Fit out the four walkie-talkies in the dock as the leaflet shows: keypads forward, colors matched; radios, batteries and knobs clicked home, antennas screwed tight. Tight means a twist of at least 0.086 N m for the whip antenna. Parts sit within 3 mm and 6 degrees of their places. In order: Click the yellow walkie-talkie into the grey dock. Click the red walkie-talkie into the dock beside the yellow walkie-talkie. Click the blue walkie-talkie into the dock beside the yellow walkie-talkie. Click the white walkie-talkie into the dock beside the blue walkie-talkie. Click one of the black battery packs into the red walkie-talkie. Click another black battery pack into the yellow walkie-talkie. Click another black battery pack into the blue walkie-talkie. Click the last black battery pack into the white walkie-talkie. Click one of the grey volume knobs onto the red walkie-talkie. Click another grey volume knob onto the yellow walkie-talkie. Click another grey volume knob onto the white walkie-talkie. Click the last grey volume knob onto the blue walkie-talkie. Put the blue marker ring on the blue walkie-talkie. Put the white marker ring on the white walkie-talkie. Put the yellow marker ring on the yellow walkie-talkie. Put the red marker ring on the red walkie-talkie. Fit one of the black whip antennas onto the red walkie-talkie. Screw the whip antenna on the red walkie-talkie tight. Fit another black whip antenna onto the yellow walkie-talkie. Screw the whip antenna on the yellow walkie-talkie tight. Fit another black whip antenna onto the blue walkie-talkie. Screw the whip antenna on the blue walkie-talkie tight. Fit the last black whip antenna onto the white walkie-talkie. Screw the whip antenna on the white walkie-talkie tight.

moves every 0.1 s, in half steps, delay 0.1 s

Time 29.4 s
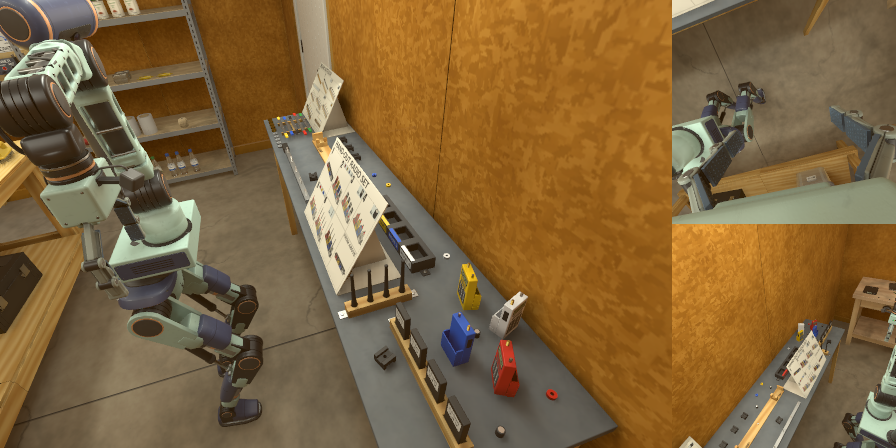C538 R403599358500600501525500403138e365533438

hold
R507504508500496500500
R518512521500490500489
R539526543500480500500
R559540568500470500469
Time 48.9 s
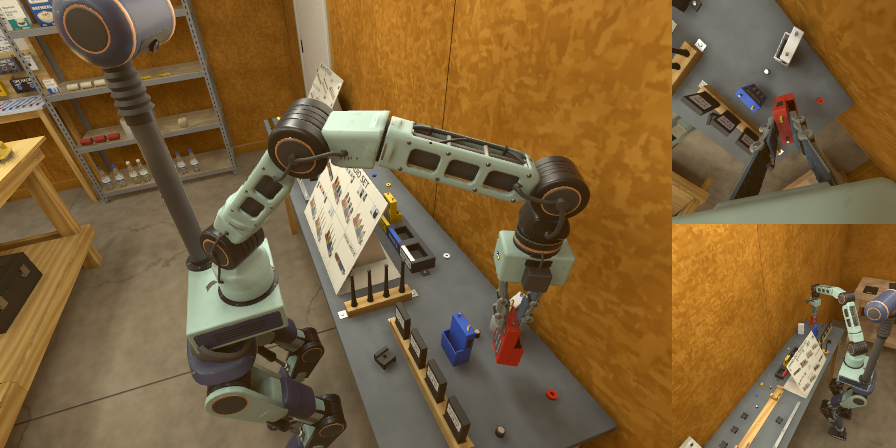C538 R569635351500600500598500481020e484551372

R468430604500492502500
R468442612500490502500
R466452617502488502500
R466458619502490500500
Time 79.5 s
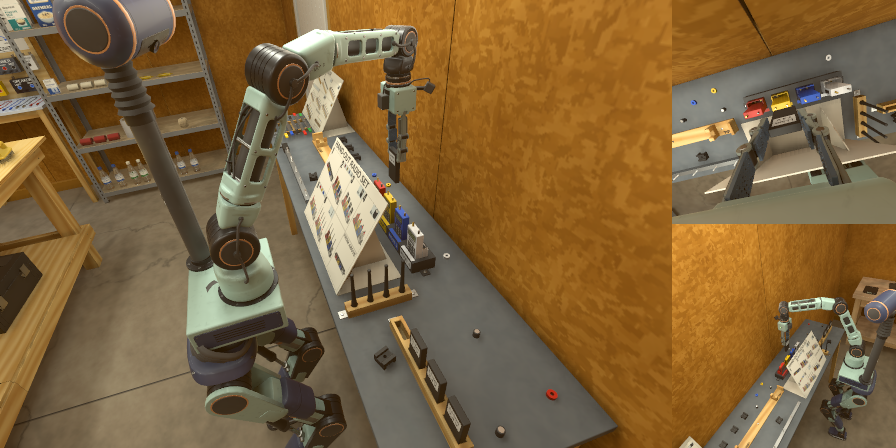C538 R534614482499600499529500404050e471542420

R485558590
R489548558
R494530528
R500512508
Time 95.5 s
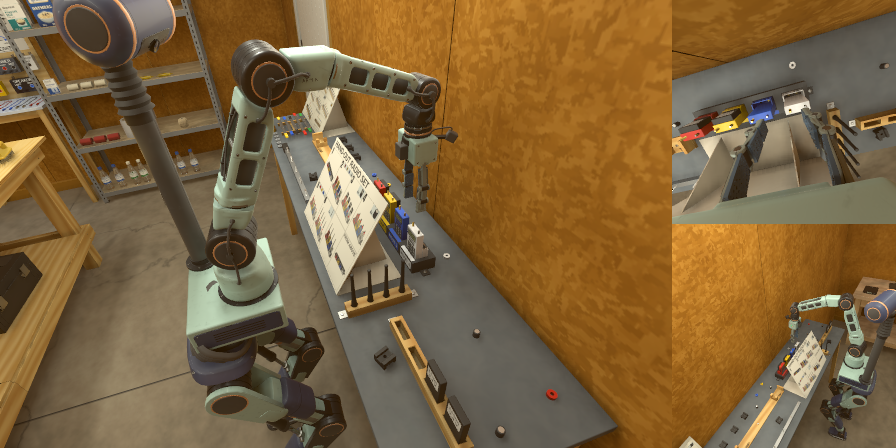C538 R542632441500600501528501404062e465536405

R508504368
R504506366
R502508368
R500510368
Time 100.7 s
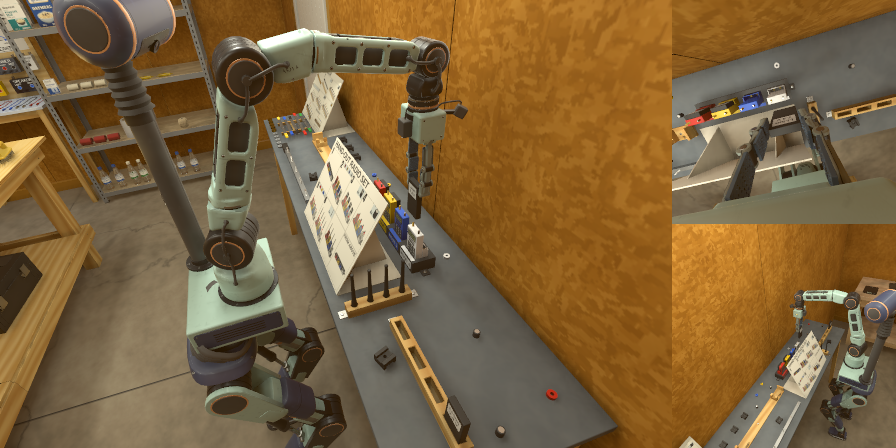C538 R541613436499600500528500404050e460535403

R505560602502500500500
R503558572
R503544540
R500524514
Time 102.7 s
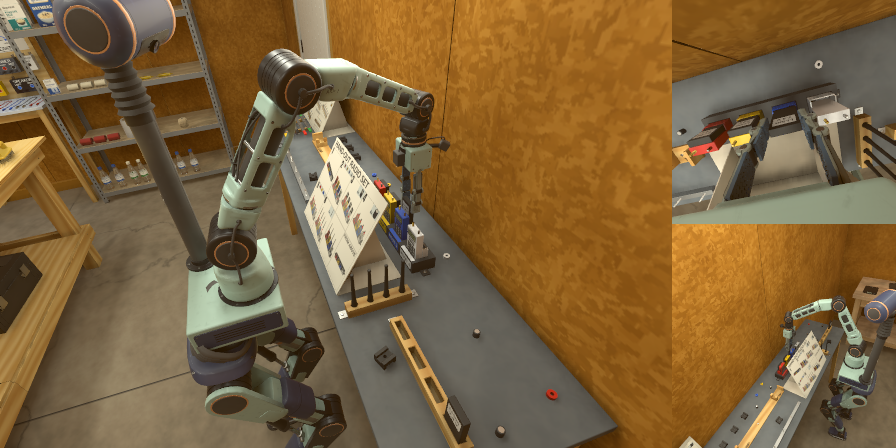C538 R542646461499600501528501404050e477543411

R500530500
R498530500
R498532500
R500536500
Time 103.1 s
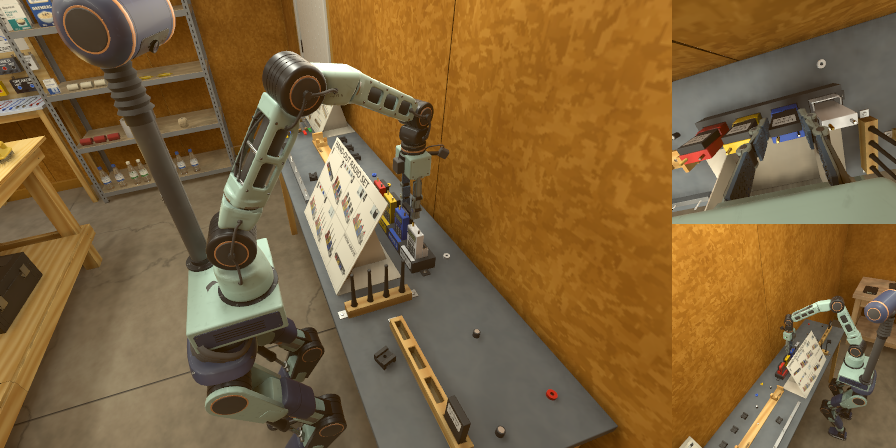C538 R542651461499600501528501404050e478544412

R500536500
R500528500500498500500
R498524500
hold
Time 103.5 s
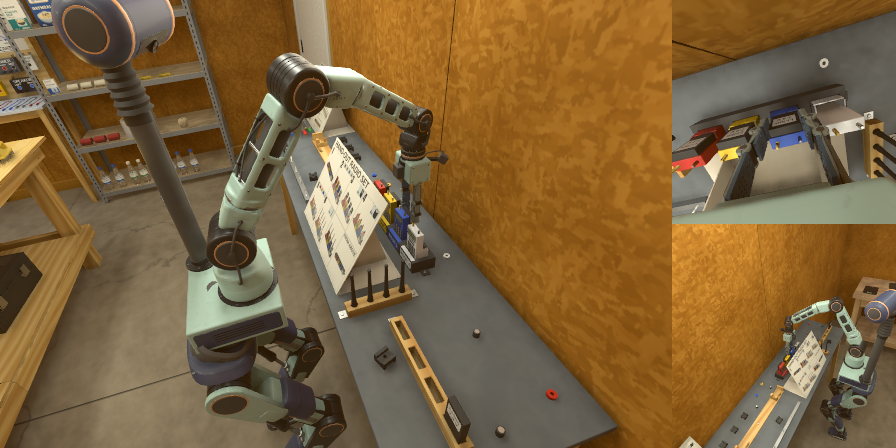C538 R542655461499600501528501404050e480545412

hold
R500510500
R500498500
R498494500
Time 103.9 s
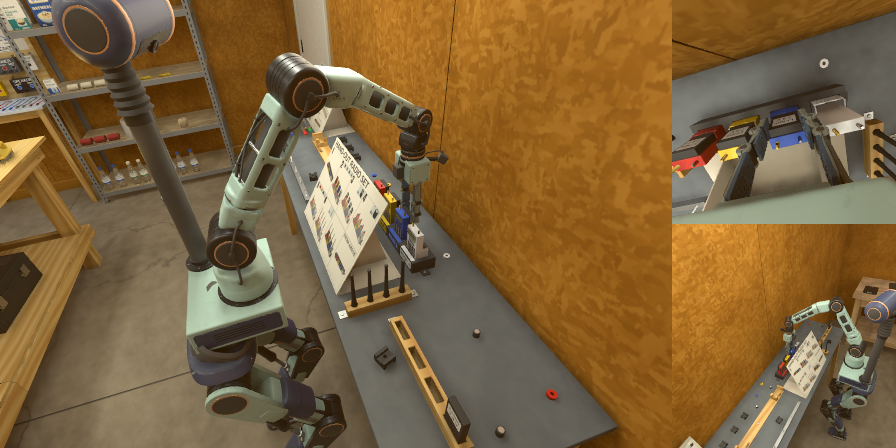C538 R542655461500600501528501404050e480545412

hold
hold
hold
R500496500500500502512
hold
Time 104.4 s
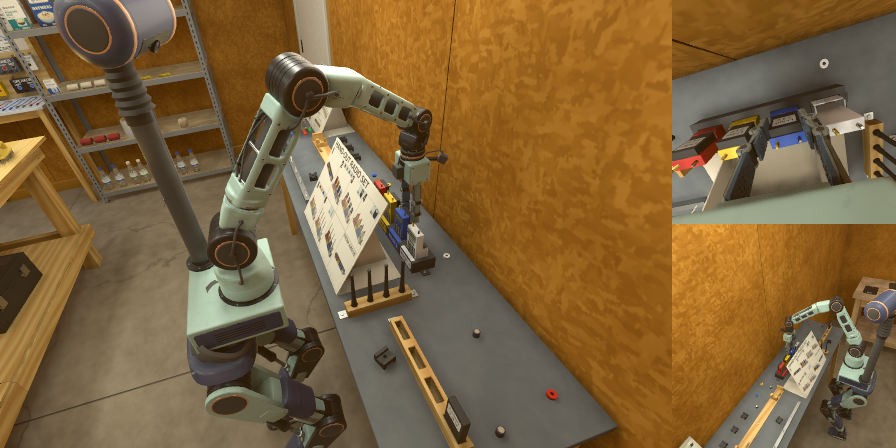C538 R542655461500600501529501404050e479545412

hold
R500500500
R500492500
R500476500
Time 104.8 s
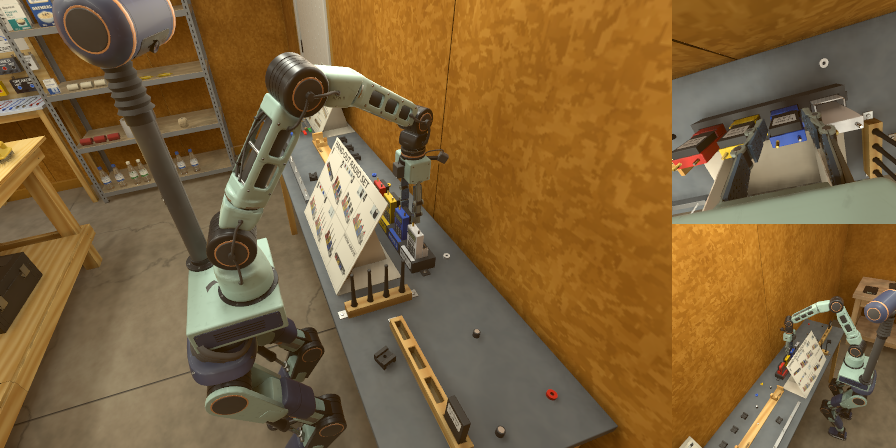C538 R542654461499600501529501404062e479545412

R500452498
R500430496
R500424476
R499436442498500500500
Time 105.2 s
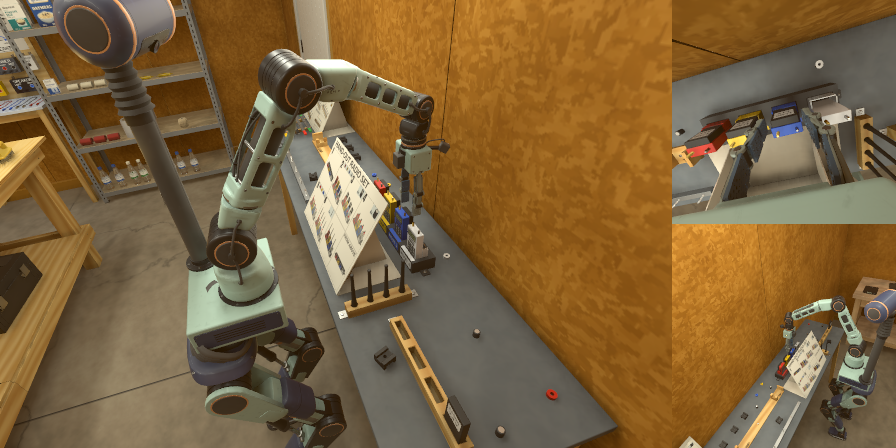C538 R542644460499600501529501404062e476542411

R501454408
R500472384
R500486372
R500494368
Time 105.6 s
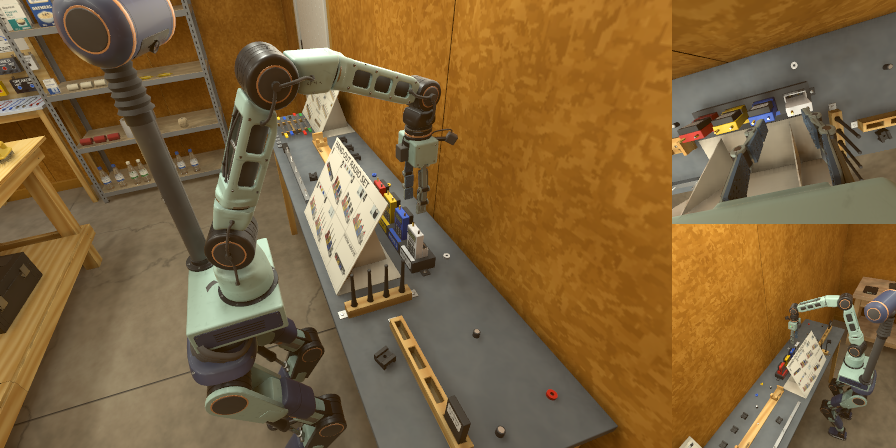C538 R542634443500600501529501404062e467537404

R500498370
R500502370
R500506368498500500503
R500508370498500500503
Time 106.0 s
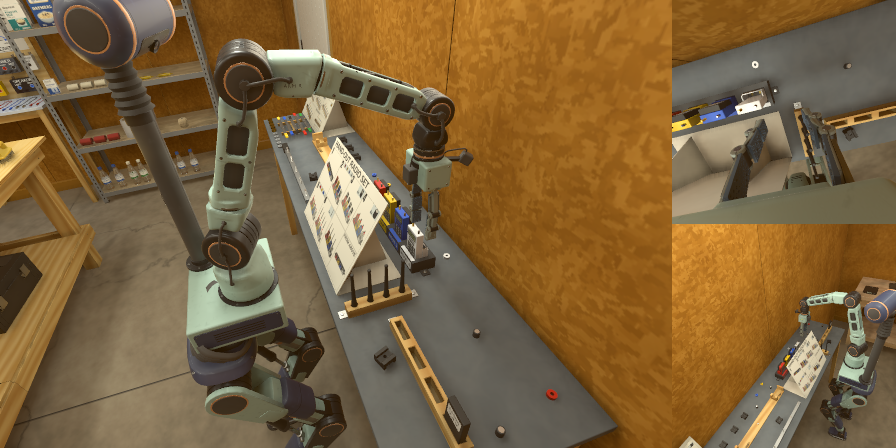C538 R542633414500600501529501404062e460535398

R500510370
R500512372e508504466
R500514368
R500514370
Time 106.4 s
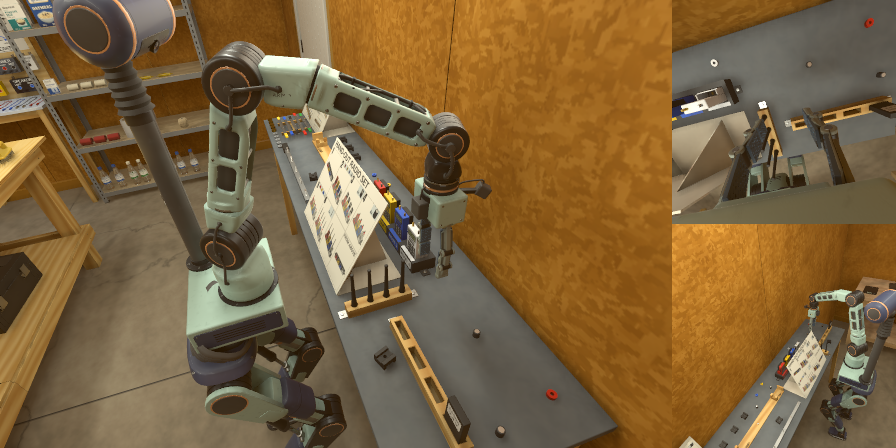C538 R543635386500600501529501404065e460535392

R500516372
R500518372498502500500
R500520370
R502524372498500500500
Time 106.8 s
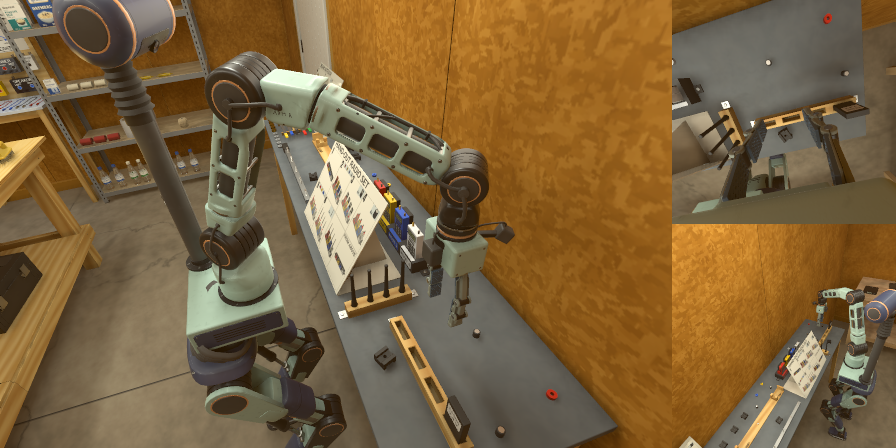C538 R543639357500600501529501404065e464538383

R502530374
R500536380
R499536398
R501532428
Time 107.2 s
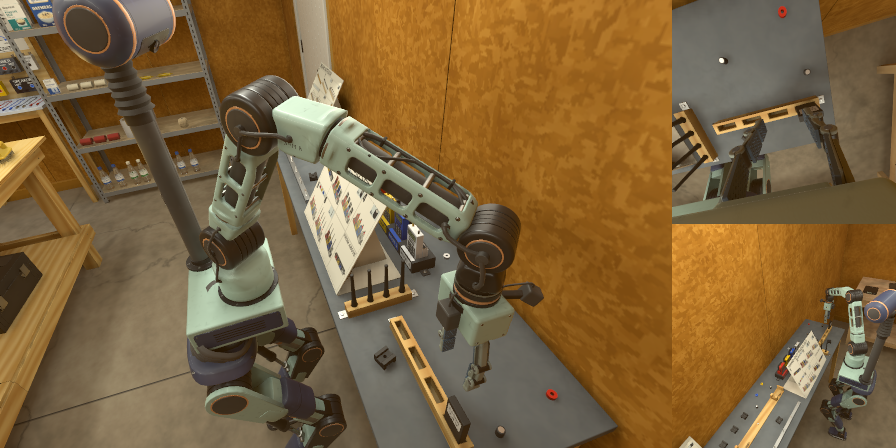C538 R543645330499600501529501404065e472544371

R501520462
R502508486
R500500498
hold
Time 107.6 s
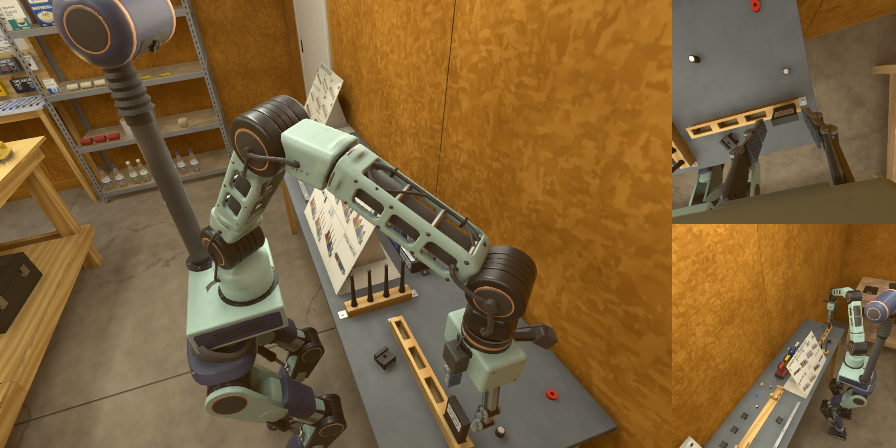C538 R543650320500600501529501404065e475548365

R500500502
hold
R500504500
R500518502
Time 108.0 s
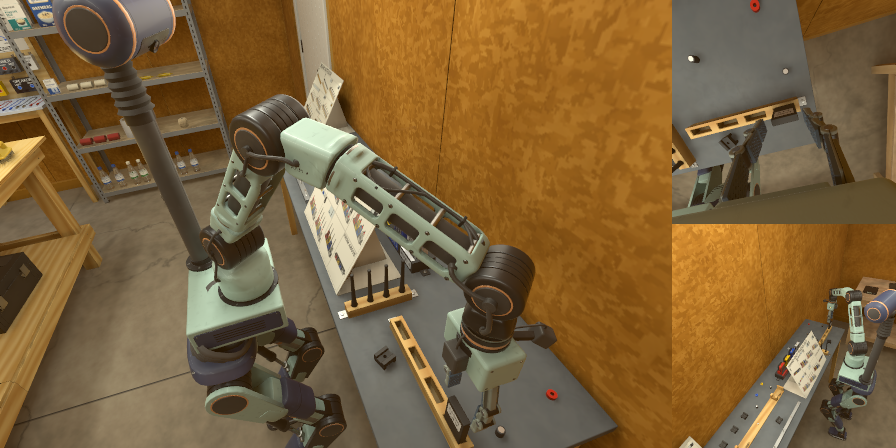C538 R543650320500600500529500404065e474548366

R500534502
R500542502
R500540500
R500526500
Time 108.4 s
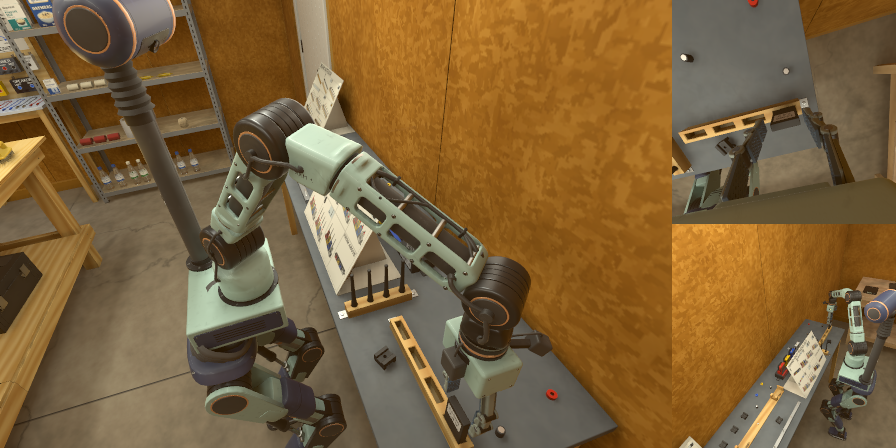C538 R543656320500600500529500404065e476549365

R500514500500500500460e500504492
R500504502500500500460e496502494
R500500500500500500460
R500500500500500500460
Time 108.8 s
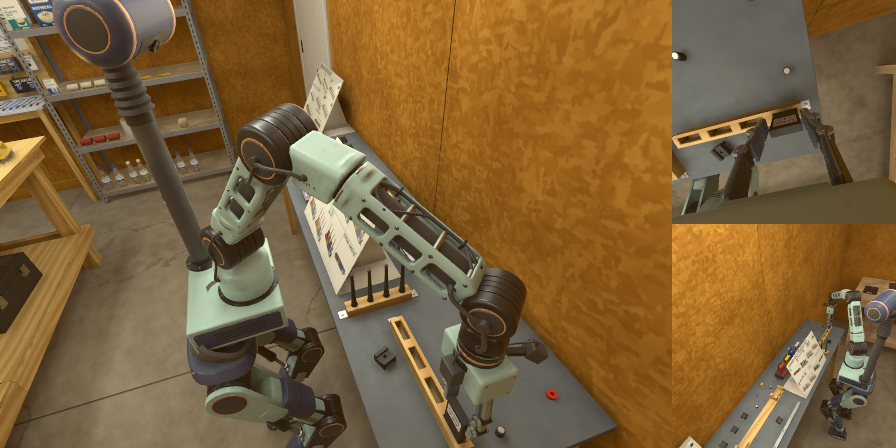C538 R543660320500600500529500404053e477551363

R500500500500500500490
R500500500500500500490
R500496500500500500490
R500482500
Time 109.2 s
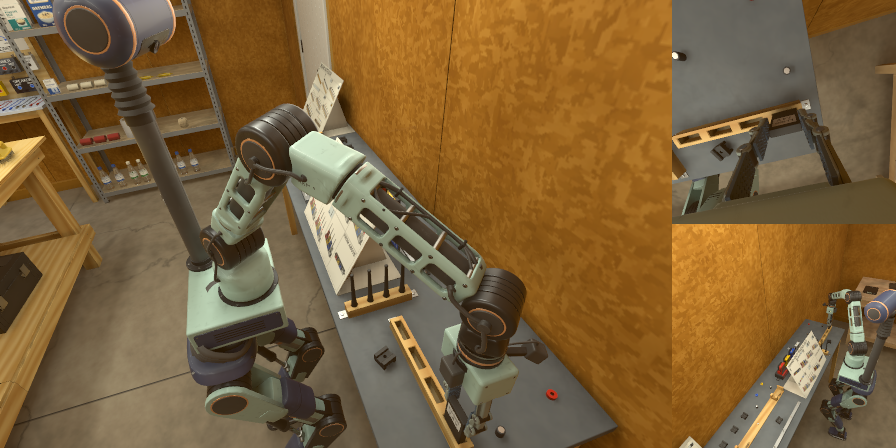C538 R543660320500600500529500404050e476551363

R500462500
R500436502
R500416508
R502410534
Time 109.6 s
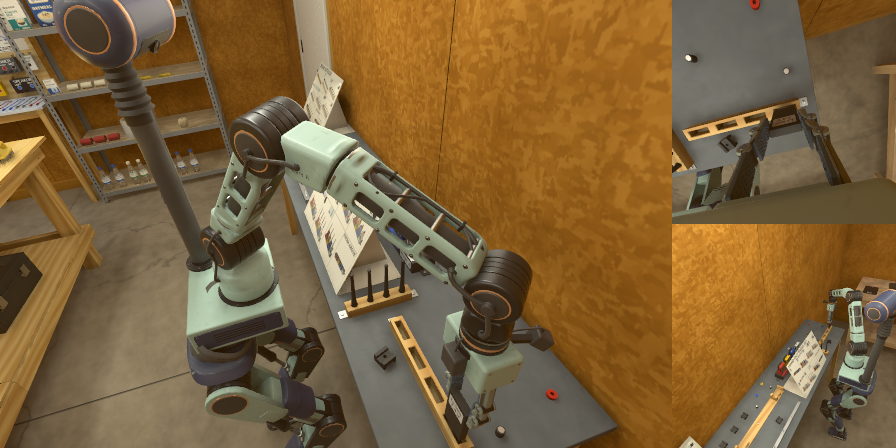C538 R543649320500600500529500404050e474548365

R505412566
R505422594
R504436612
R506446620
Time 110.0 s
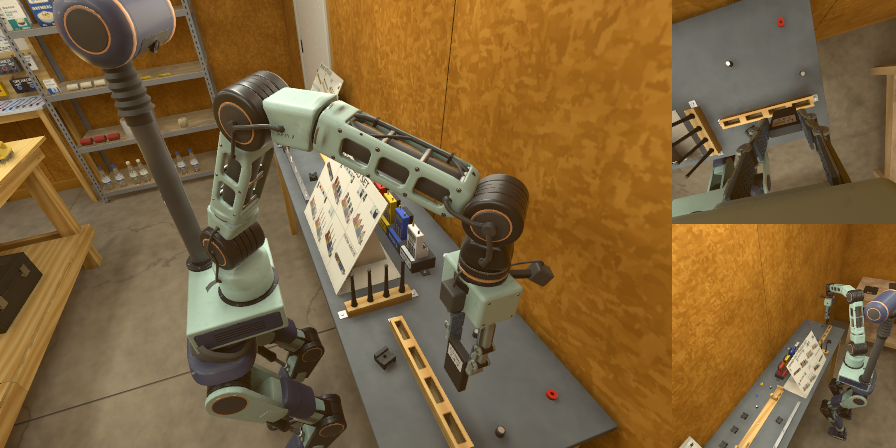C538 R544631336500600500529500404050e468542374

R506452622
R508456626
R508460628
R506466626
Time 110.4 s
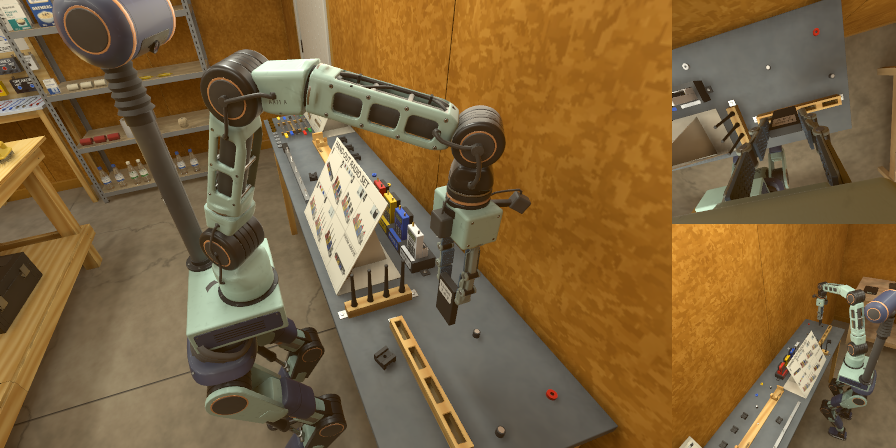C538 R545621363500600500529500404050e462536385

R506470628
R508474628
R508478628
R508484632
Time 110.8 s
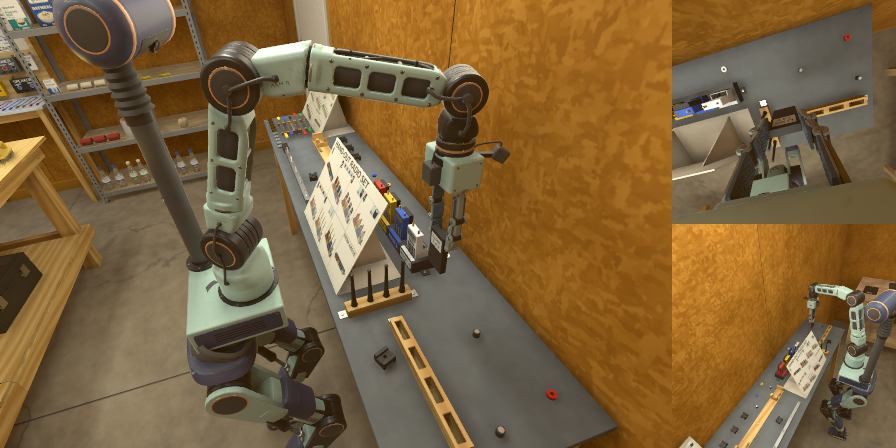C538 R546615391499600500529500404050e459535393

R508490632
R508504632
R508520630
R508542618
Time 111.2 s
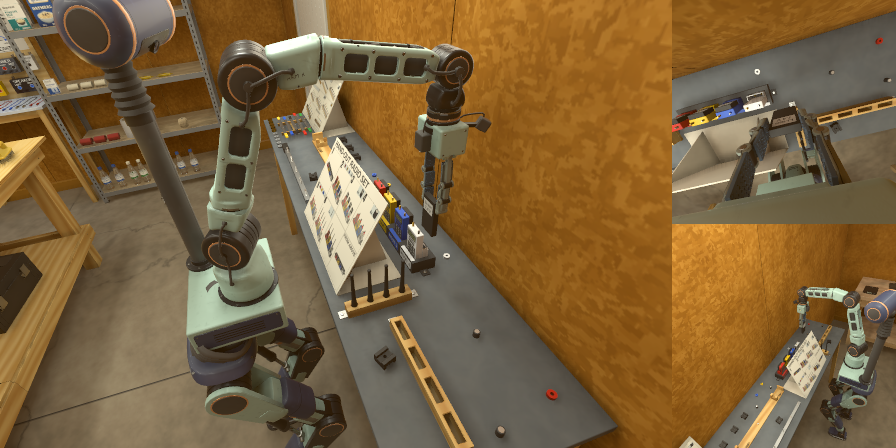C538 R548614419499600499529500404050e462535398

R505558602
R503558570e530512510
R501546540
R500524514
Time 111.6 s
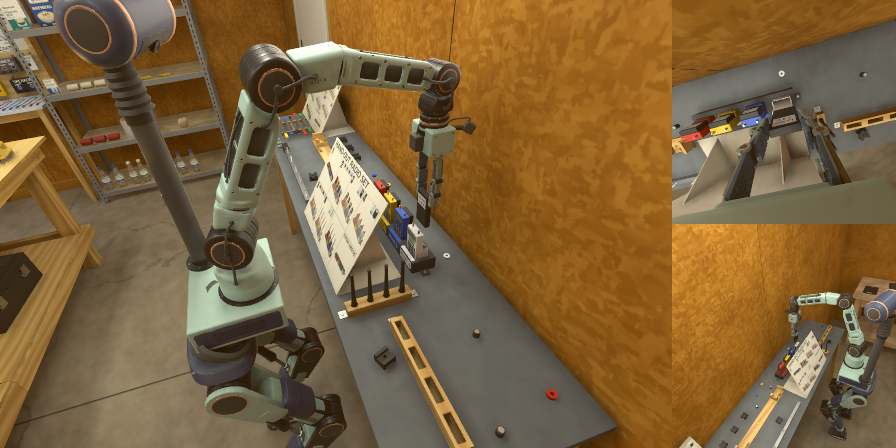C538 R548626439499600499529500404050e470538403

hold
hold
hold
R502510498
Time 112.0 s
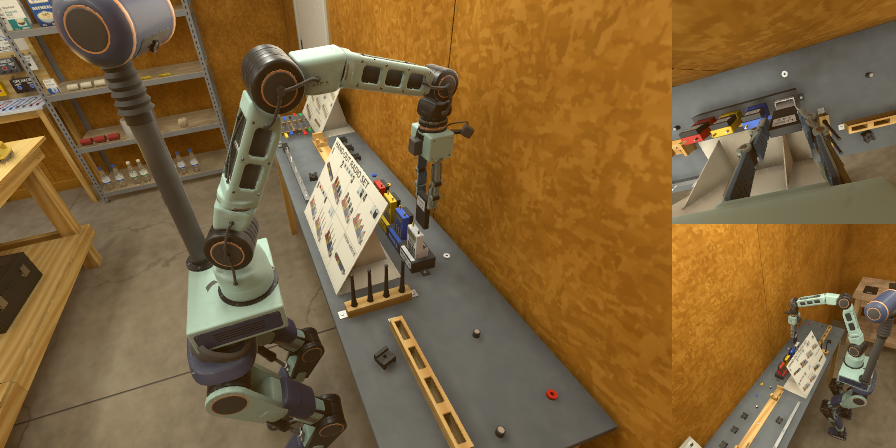C538 R548628440499600500529501404050e471539403

R504524498502500500500
R502546500
R500558500
R498552500
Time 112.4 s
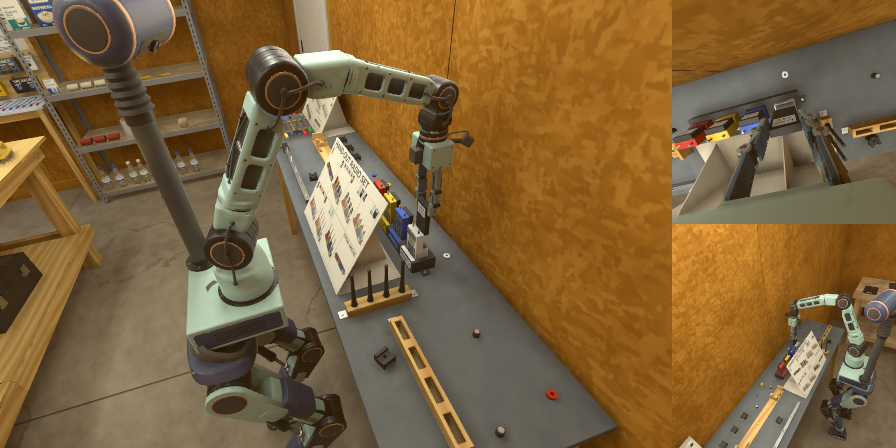C538 R549635440499600501529501404050e472540403

R496538500
R496524500
R498518500
R500514500
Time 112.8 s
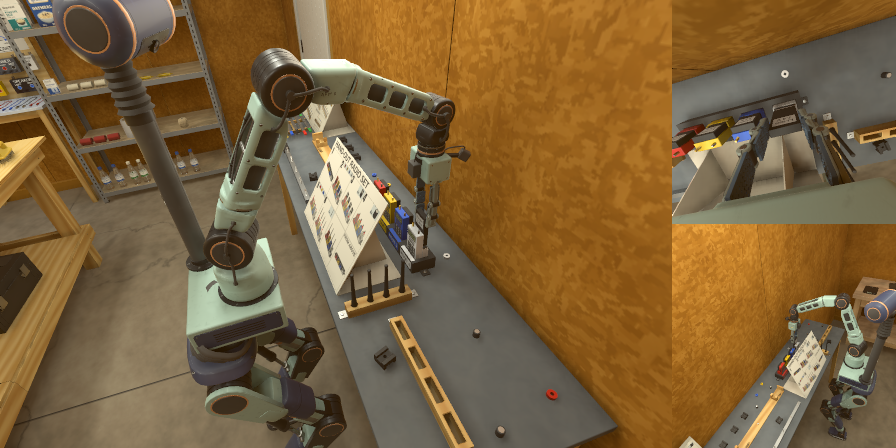C538 R548642440499600501529501404050e474541403

R500518500
R500522500
R498528500
R500528500
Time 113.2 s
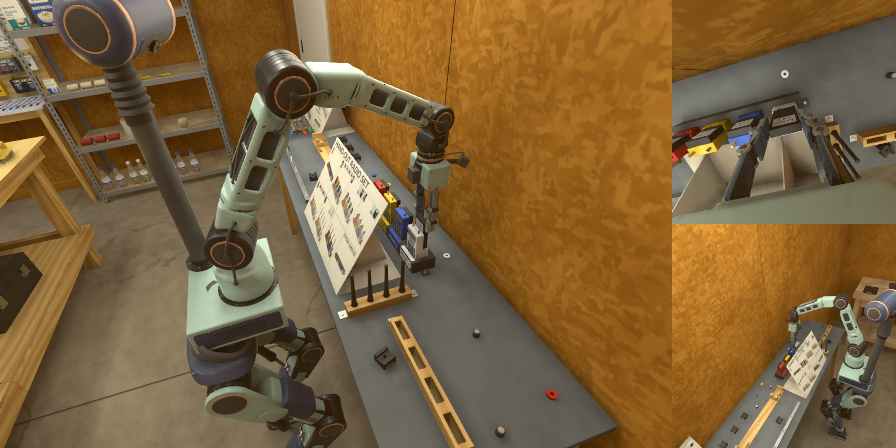C538 R548647440499600501529501404050e476541403

R500528500
R500530502
R500534502
R498536502
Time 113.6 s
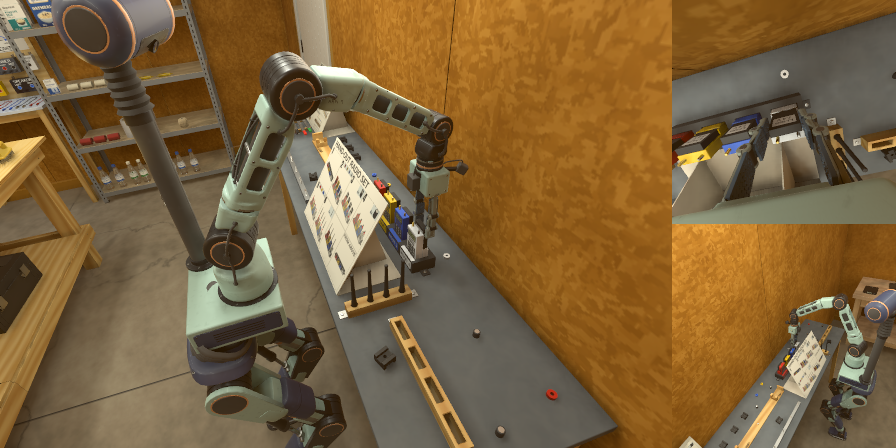C538 R548652440499600501529501404050e478543404

R498536502
R498528502
R498524502
hold
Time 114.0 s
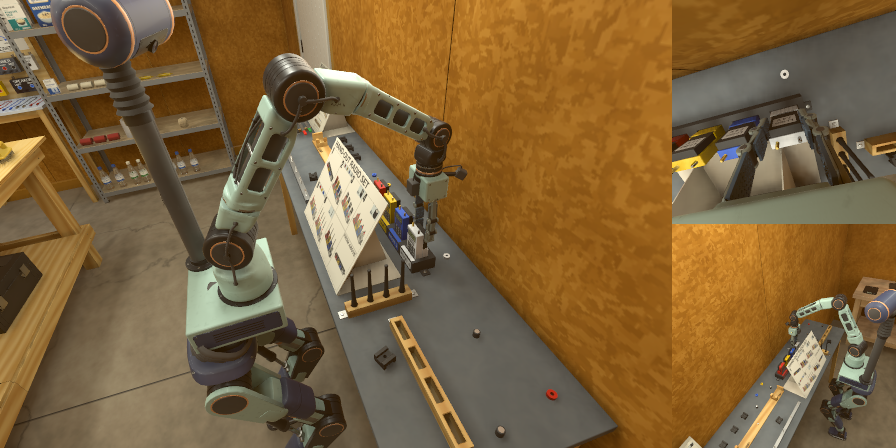C538 R548655440500600501528501404050e479544404

hold
R500510502
R500498502
R498494500
hold
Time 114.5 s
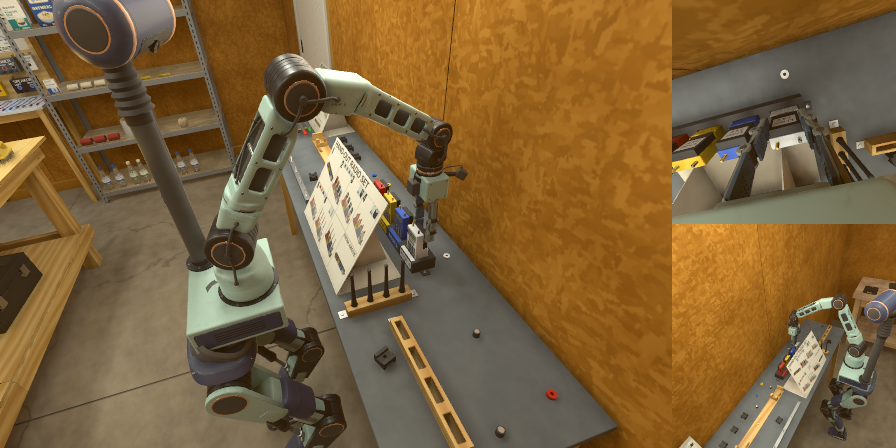C538 R548655440499600501529501404050e479544404

hold
hold
R500496502500500500512
hold
hold
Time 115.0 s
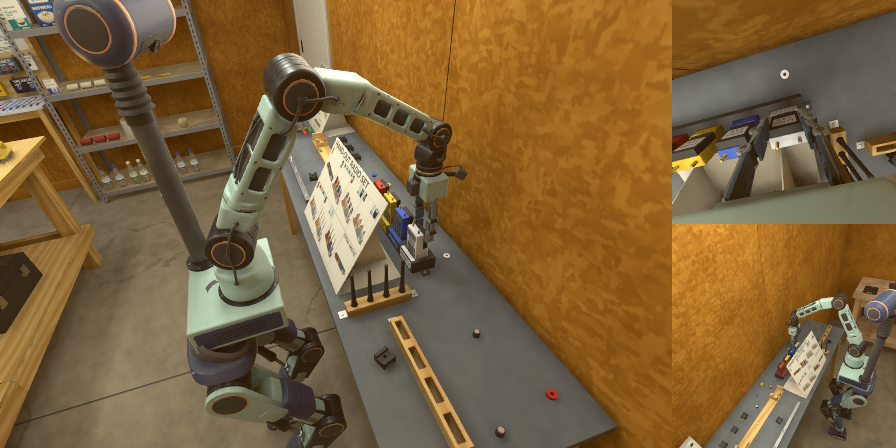C538 R548655440500600501529501404050e479543404

hold
hold
hold
R500492500
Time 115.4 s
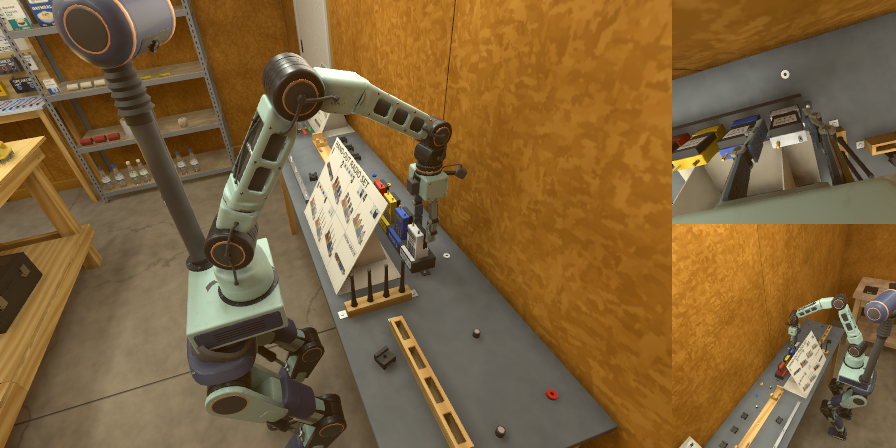C538 R548654440500600501529501404062e479543404

R500476500
R498450502
R498426504
R492414524
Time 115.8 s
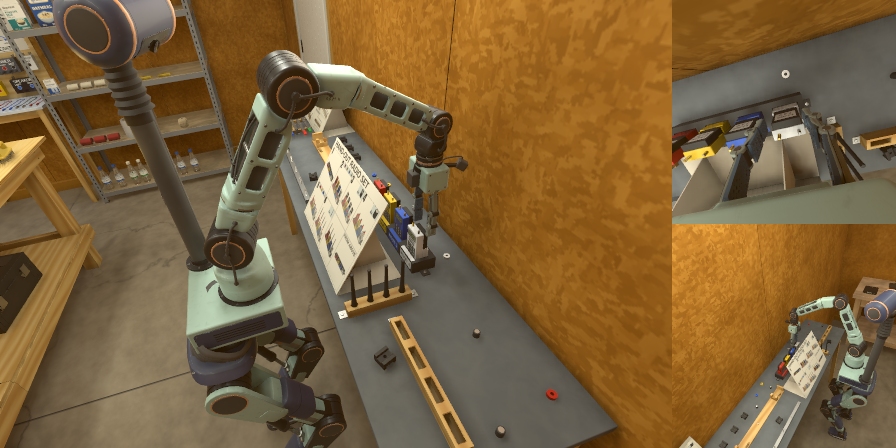C538 R548647440500600501529501404062e476542404

R483418556500502502500
R473432588500502502495
R468454608
R464470621500500500490
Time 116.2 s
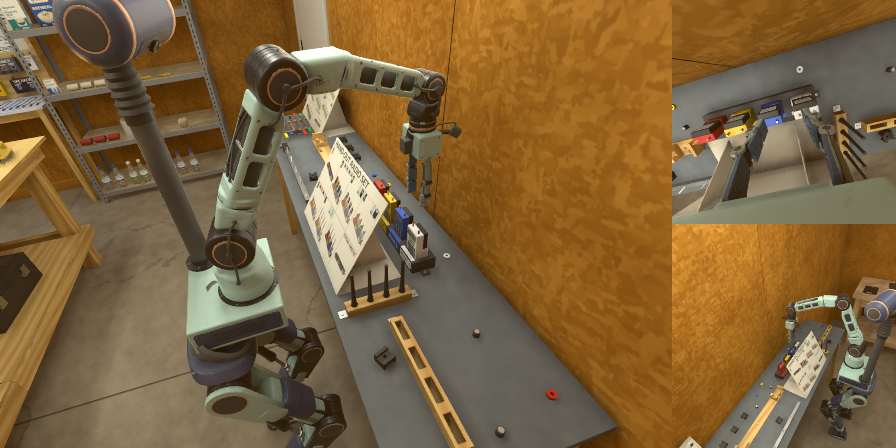C538 R544630454499600501528501404062e471539407

R462484623500502500500
R460492627500502500485
R460500627
R462508625500500500493e525530558
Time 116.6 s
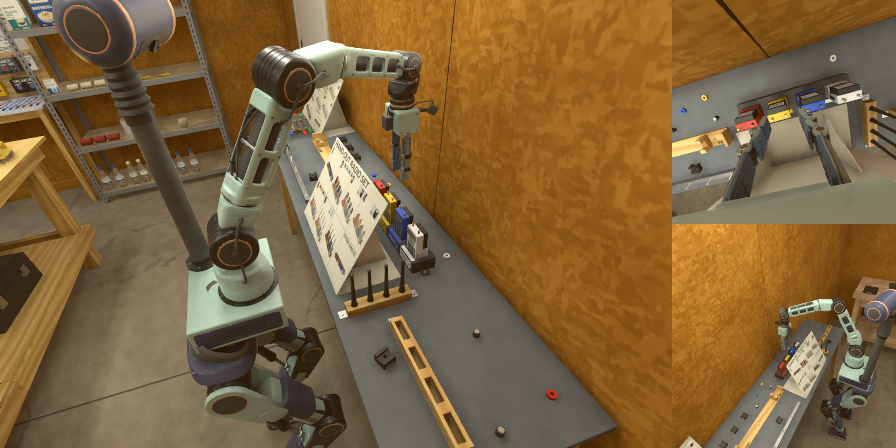C538 R535627480499600500527500404047e473542417

R464514623e525536562
R462522623502502500495e519542572
R462532621502502498500e513546576
R464544617
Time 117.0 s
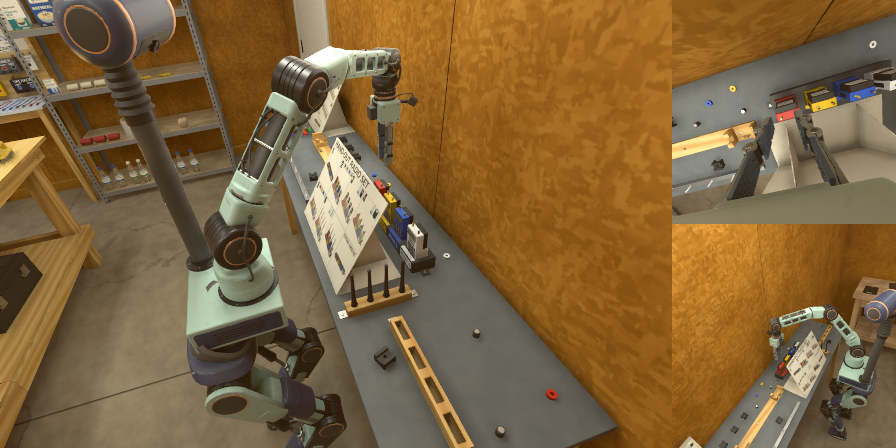C538 R527631507499600500526500403038e479550432

R466556613
R469574602502502500500
R475592584
R483606564
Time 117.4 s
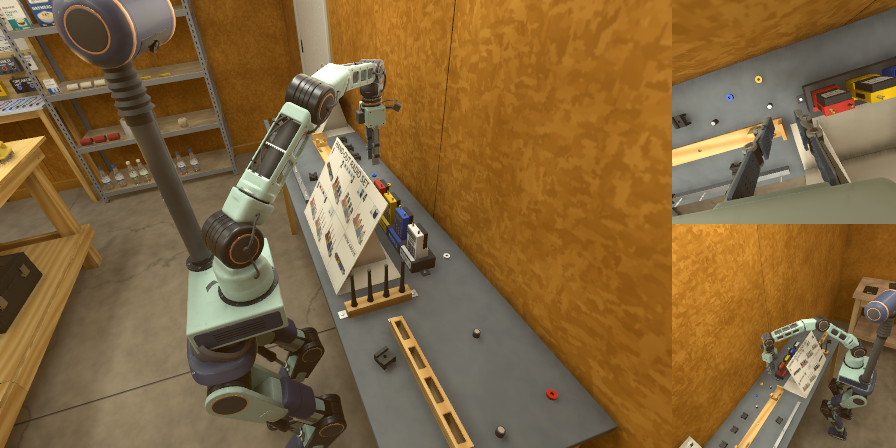C538 R519644530499600499525499403038e481564450

R489616542
R494604524
R498576508
R500542502
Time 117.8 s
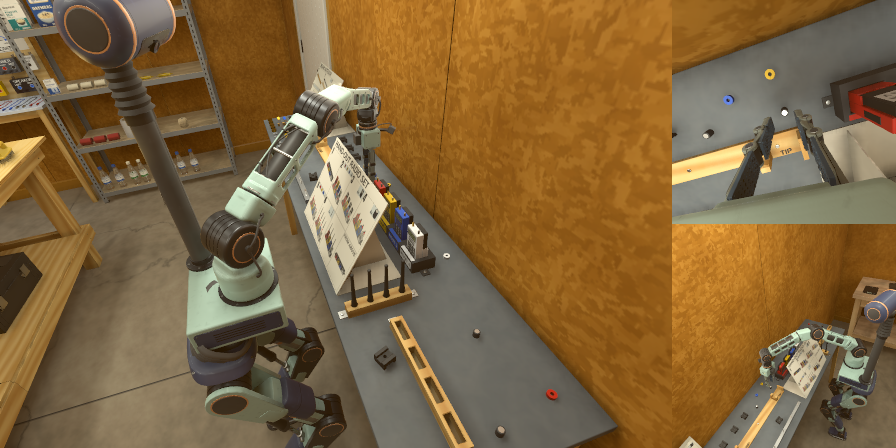C538 R517667538499600499524499403038e482576460

hold
R502504500
hold
hold
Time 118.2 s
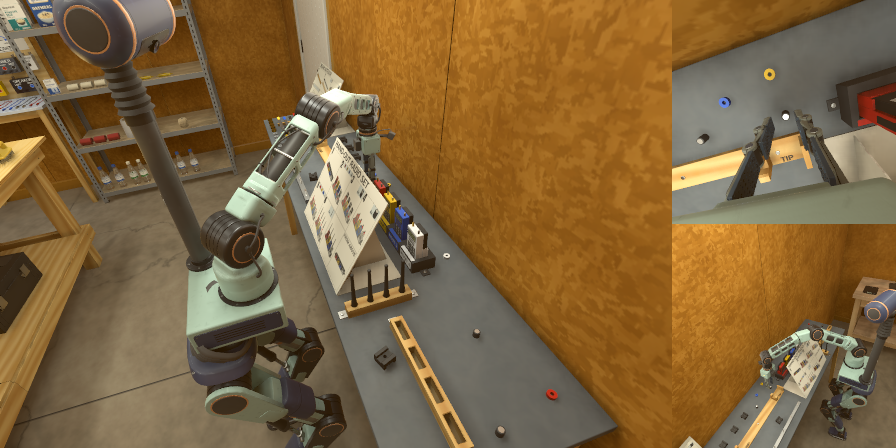C538 R517671538499600500524500403038e483577460

R500512496500500498500
R500526494
R498532496
R500530498
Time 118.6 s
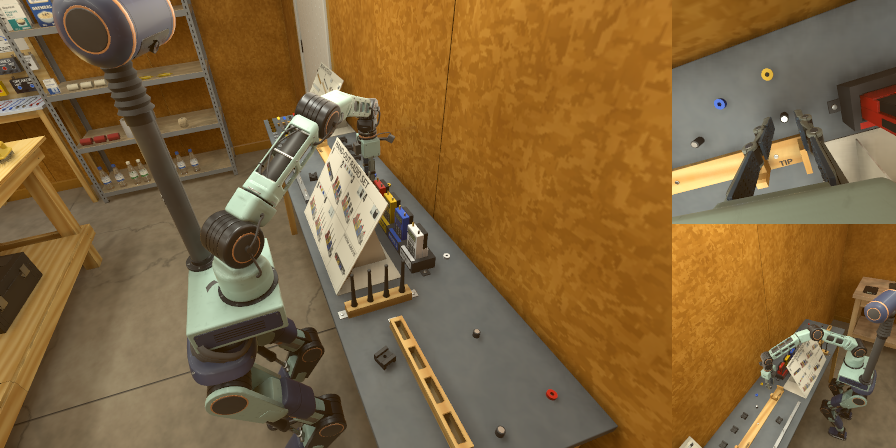C538 R517674537500600500524500403038e483577460

R500522500
R500512500500500500462
hold
R500500500
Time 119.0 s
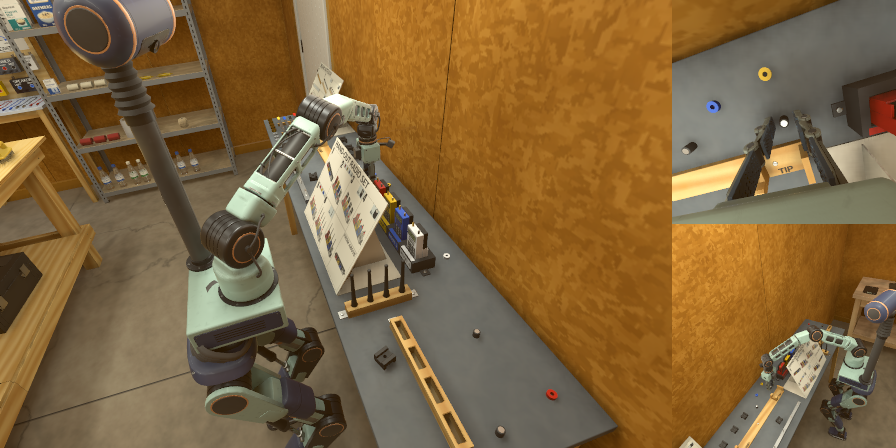C538 R517678537500600500524500403030e483579461

hold
hold
hold
R500498500
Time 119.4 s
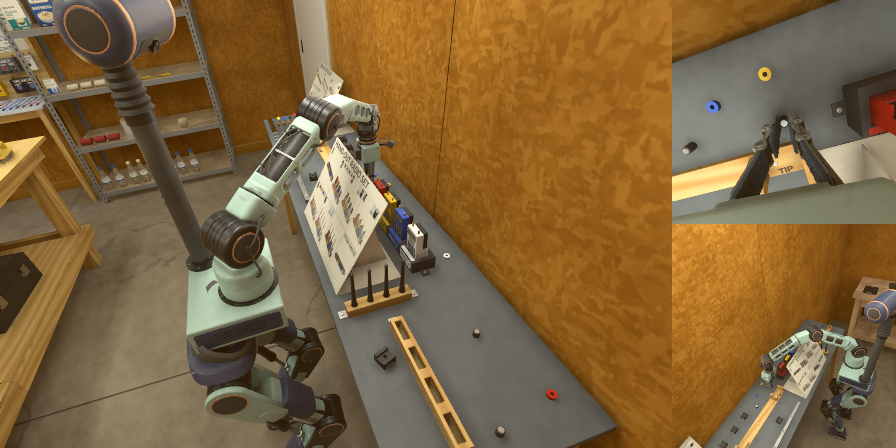C538 R517678537500600500524500403015e483579461

R500484500
R500464500
R502430498
R502402492e494466480
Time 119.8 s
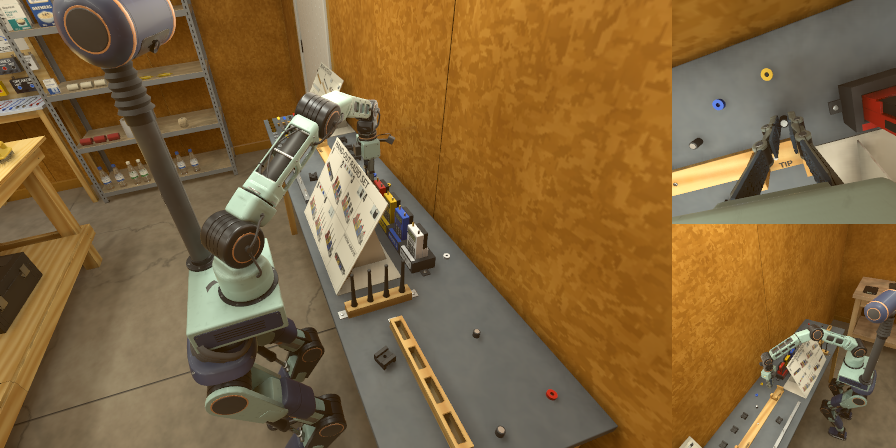C538 R517670537500600500525500403015e482575459

R504386482e494456470
R506384468e491450464
R511394446498498502500
R515412424498496502500
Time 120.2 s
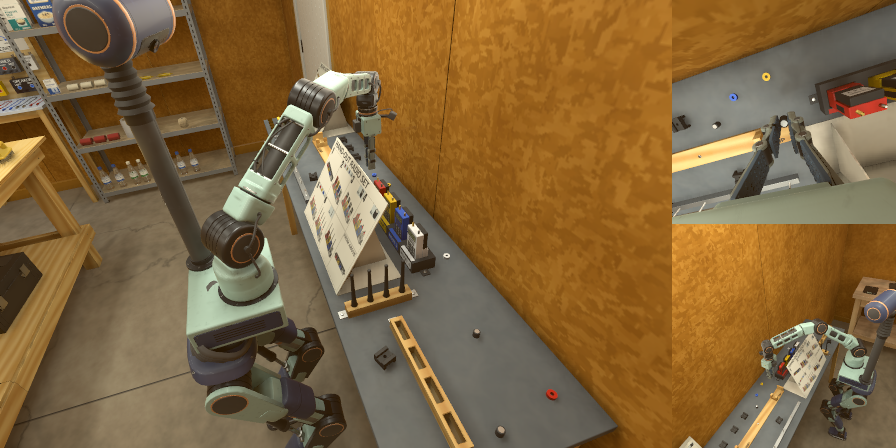C538 R518648532500600501525501403015e481567454

R521430404
R520452394500498502500
R522486392500496502500
R521518400
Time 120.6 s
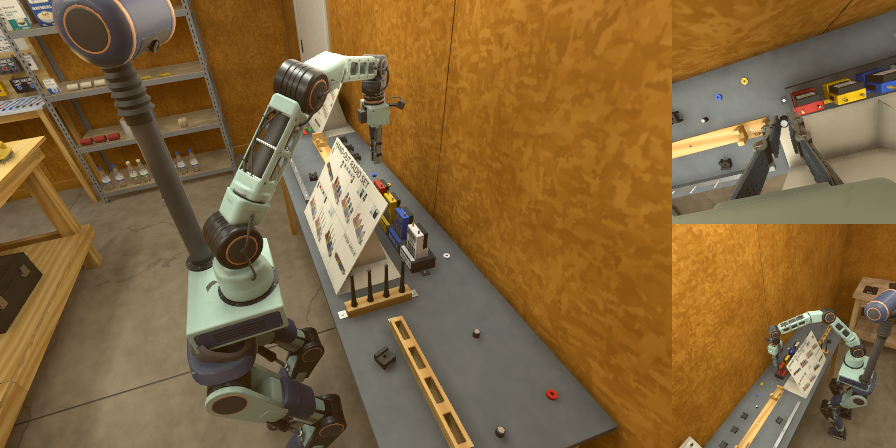C538 R522635512500600501527501404015e478553438

R517532426498498502500
R509526454
R504516478
hold
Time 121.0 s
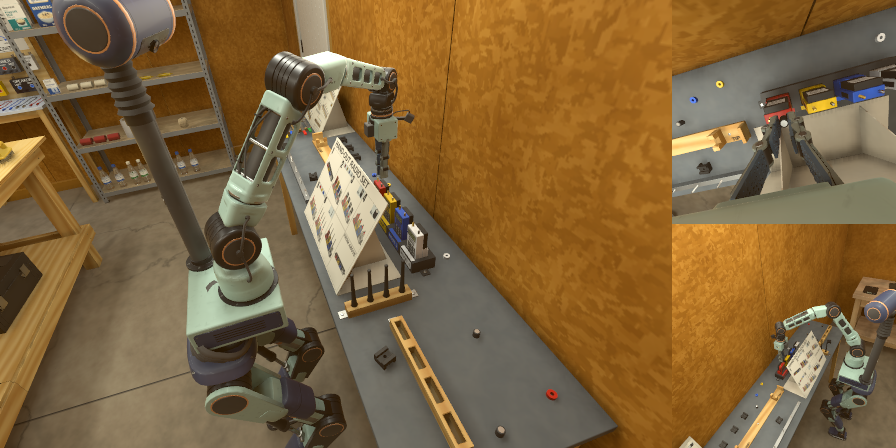C538 R525640497499600501529501404015e477547427

hold
hold
hold
R498508498500500498500
